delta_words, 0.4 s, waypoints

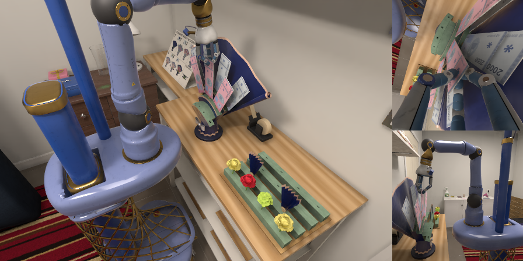R 49 368 861, 15 98 9, 88 -18 45, 0, tips 0 -8 146, 6 4 146, -5 5 146. Base. Camera 754, -1 65 76, 100 2 0

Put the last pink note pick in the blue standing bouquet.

R up 2 open 8t500494500i505503500m495503500 B500500500
